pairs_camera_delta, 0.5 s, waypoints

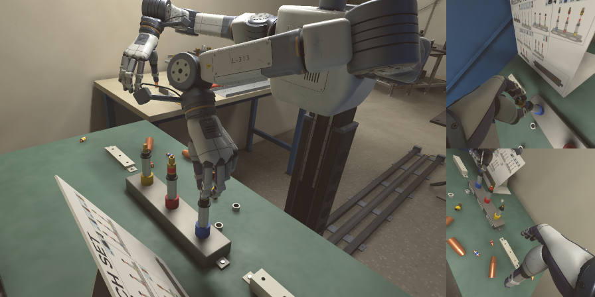R -227 -192 884, -7 88 48, -32 43 -84, 96, tips 15 -12 123, 21 106 124, 4 106 125, -13 107 122, -28 104 102. L -36 78 583, -7 87 48, -49 -45 75, 11, tips 15 -34 124, 24 -60 125, 6 -60 125, -10 -40 63, -21 -40 57. Base. Camera 502, 7 -88 -48

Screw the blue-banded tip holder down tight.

R: position x=+1 y=+0 z=+0 rotation rx=+0.0 ry=+0.0 rz=+0.1 thumb thumb_x=+0 thumb_y=+0 thumb_z=+0 index index_x=+0 index_y=+0 index_z=+0 middle middle_x=+0 middle_y=+0 middle_z=+0 ring ring_x=+0 ring_y=+0 ring_z=+0 little little_x=+0 little_y=+0 little_z=+0 | L: position x=+1 y=+0 z=+0 rotation rx=-4.5 ry=+55.1 rz=+30.3 grip=-11 thumb thumb_x=+0 thumb_y=-12 thumb_z=-4 index index_x=-1 index_y=+5 index_z=-2 middle middle_x=+0 middle_y=+5 middle_z=-2 ring ring_x=+0 ring_y=+0 ring_z=-5 little little_x=+0 little_y=+0 little_z=-4 | base forward=+0 left=+0 turn_left=+0.0
